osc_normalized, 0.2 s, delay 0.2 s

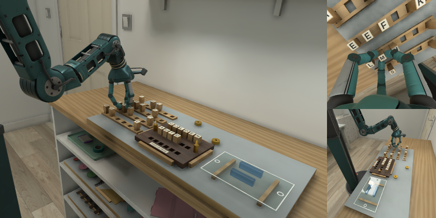R 443 -181 62, -10 -15 -98, -99 11 8, 19, tips 0 -18 153, 15 9 153, -16 9 153. Base. Camera -396 -437 402, 92 11 -37, 14 -99 6

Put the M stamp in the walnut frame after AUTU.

[-0.001, 0.000, 0.082, 0.000, 0.000, 0.000, 0.99, 0.000, 0.000, 0.000, 0.010, 0.006, 0.006, 0.000, 0.000, 0.000, 0.000, 0.000, 0.000]
